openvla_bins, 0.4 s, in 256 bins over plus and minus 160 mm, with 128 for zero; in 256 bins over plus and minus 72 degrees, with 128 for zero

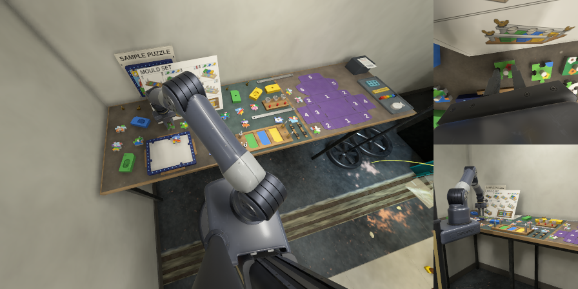R -279 -120 861, 1 47 88, 90 -39 20, 26. Base. Camera 732, 0 -47 -89

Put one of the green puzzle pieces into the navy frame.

128 128 128 128 128 128 15 128 128 128
